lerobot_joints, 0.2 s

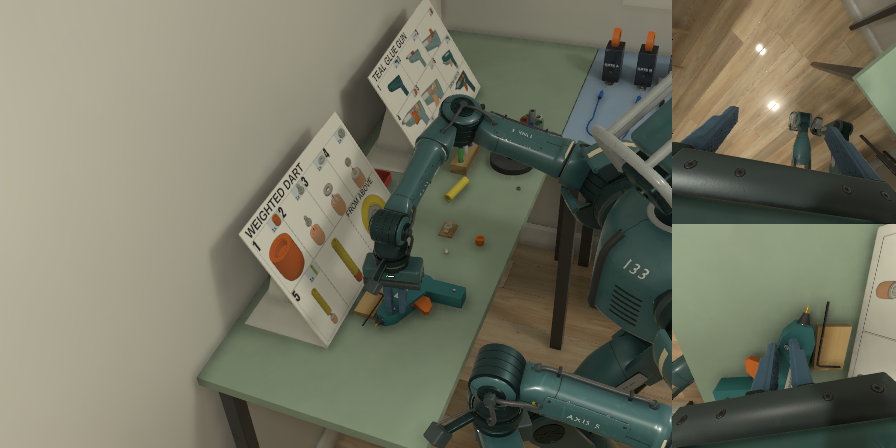R joints 109 34 -111 93 -74 80 167, 491 -158 861, -1 0 -100, 93 -38 -1, 14. L joints 144 54 -126 90 119 -101 29, 440 346 1043, 0 0 -100, 0 -100 0, 110. Torso joints 262. Base. Camera 637 961 2068, -3 -76 -65, -99 13 -10
{"right_j1.pos": 109.3, "right_j2.pos": 34.1, "right_j3.pos": -111.2, "right_j4.pos": 92.9, "right_j5.pos": -74.0, "right_j6.pos": 79.6, "right_j7.pos": 166.6, "right_grip.pos": 13, "left_j1.pos": 143.8, "left_j2.pos": 54.3, "left_j3.pos": -126.0, "left_j4.pos": 89.9, "left_j5.pos": 118.6, "left_j6.pos": -100.5, "left_j7.pos": 28.6, "left_grip.pos": 100, "t1.pos": 262.2, "forward.pos": 0.0, "left.pos": 0.0, "turn_left.pos": 0.0}

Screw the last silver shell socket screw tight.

{"right_j1.pos": 109.2, "right_j2.pos": 34.2, "right_j3.pos": -111.2, "right_j4.pos": 92.8, "right_j5.pos": -74.1, "right_j6.pos": 79.6, "right_j7.pos": 166.3, "right_grip.pos": 18, "left_j1.pos": 143.7, "left_j2.pos": 54.3, "left_j3.pos": -126.0, "left_j4.pos": 89.9, "left_j5.pos": 118.6, "left_j6.pos": -100.5, "left_j7.pos": 28.6, "left_grip.pos": 100, "t1.pos": 262.1, "forward.pos": -0.1, "left.pos": 0.0, "turn_left.pos": 0.0}
